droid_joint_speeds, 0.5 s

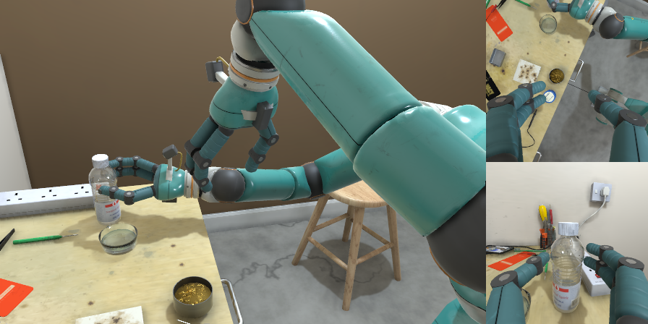R joints 52 48 -7 107 -23 -44 148, 719 -342 96, 98 -16 8, -17 -98 8, 53, tips 0 -35 145, 12 37 147, -12 33 147. L joints 145 39 -65 74 -76 96 -86, 540 -67 249, 13 -25 -96, -93 -36 -3, 64, tips 0 41 146, 12 -40 146, -12 -40 147. Torso joints 262. Camera 657 461 549, -22 -85 -47, -97 24 2

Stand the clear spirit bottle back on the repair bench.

[-0.28, 0.11, 0.10, 0.59, 0.10, -0.36, -0.04, 0.32, 0.000, -0.021, 0.000, 0.000, 0.016, 0.000, 0.000, 0.020, 0.001, 0.00, 0.00, 0.00, 0.00, 0.00, 0.00, 0.00, 0.48, 0.000, 0.000, 0.000, 0.000, 0.000, 0.000, 0.000, 0.000, 0.000, -0.002]
